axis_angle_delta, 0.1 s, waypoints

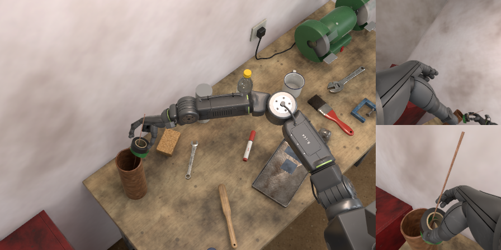R 595 -581 318, 56 42 -72, 64 -77 4, 60, tips 13 4 105, 20 76 106, 5 76 106, -8 36 47, -18 35 43. L 387 68 565, 17 -98 -12, -98 -16 -12, 81, tips 13 10 103, 18 -89 104, 3 -89 105, -11 -90 102, -24 -88 86. Camera 636 168 1684, -13 -48 -87, -96 27 0

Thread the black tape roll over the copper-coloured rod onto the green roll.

right position: -0.6 -0.5 0.0; rotation: -0.26 -0.96 -0.06 0.2; gripper: 7.1; thumb: 0.0 -0.8 0.0; index: 0.0 0.8 0.0; middle: 0.0 0.7 0.0; ring: 0.0 -0.1 0.2; little: 0.1 -0.1 0.1
left position: 0.0 0.0 0.0; rotation: -0.75 -0.66 0.06 0.1
